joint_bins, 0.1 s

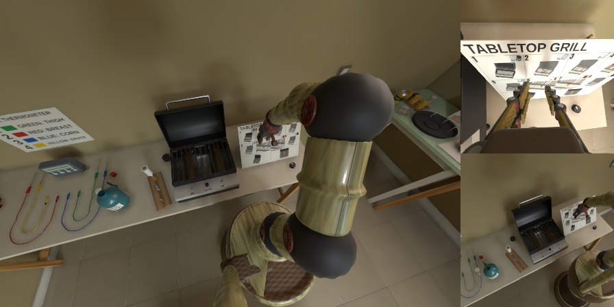R joints 22 -7 42 106 0 20 -18, 508 -194 224, 30 -12 -95, -8 -99 10, 36. Torso joints 332. Base. Camera 41 166 949, 51 -17 -85, -31 -95 0

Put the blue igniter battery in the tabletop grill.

128 128 128 128 128 128 128 69 128 127 109 128
